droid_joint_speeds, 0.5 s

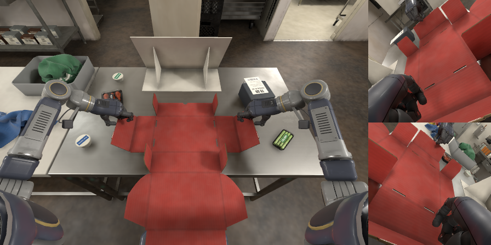R joints 60 48 -58 76 85 -92 -77, 475 -260 62, 6 15 -99, 18 97 16, 26, tips 14 19 105, 16 77 108, 6 44 74, -10 40 66, -21 39 59. L joints 63 53 -68 76 93 -85 -76, 476 253 60, 5 -16 -99, -18 97 -16, 28, tips 14 -17 106, 16 -76 107, 6 -44 74, -10 -40 66, -21 -39 60. Torso joints 516. Base. Head 0 55. Camera 95 1 607, 58 0 -82, 0 -100 0

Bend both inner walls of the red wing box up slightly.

[0.10, 0.14, 0.00, -0.13, 0.04, -0.11, -0.15, 0.76, 0.002, -0.002, 0.001, 0.000, 0.000, 0.000, 0.000, 0.000, 0.000, 0.000, 0.000, 0.000, 0.000, 0.000, 0.000, 0.09, 0.12, 0.01, -0.14, 0.05, -0.13, -0.15, 0.77, 0.001, -0.003, -0.003, 0.000, 0.000, 0.000, 0.000, 0.000, 0.000, 0.000, 0.000, 0.000, 0.000, 0.000, 0.000, 0.002, 0.001, 0.000, 0.000, 0.00, 0.00]
